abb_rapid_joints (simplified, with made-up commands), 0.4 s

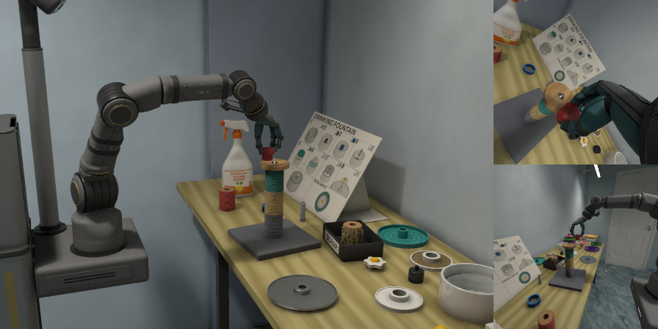R joints 75 23 78 85 -7 56 -26, 524 -45 299, 0 0 -100, 92 40 0, 31, tips 13 16 104, 18 60 105, 3 60 105. Torso joints 512. Base. Camera -48 -1522 722, 31 91 -28, 94 -33 0
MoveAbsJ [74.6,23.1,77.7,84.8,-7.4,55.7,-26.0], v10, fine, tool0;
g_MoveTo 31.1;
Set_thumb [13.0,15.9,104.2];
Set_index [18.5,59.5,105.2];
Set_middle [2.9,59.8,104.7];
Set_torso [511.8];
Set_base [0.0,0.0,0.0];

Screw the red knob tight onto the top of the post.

MoveAbsJ [54.3,33.2,69.9,71.9,-15.0,61.1,-27.4], v300, fine, tool0;
g_MoveTo 16.7;
Set_thumb [14.8,35.5,99.5];
Set_index [17.6,46.0,101.3];
Set_middle [3.4,54.0,103.0];
Set_base [0.1,0.0,0.0];
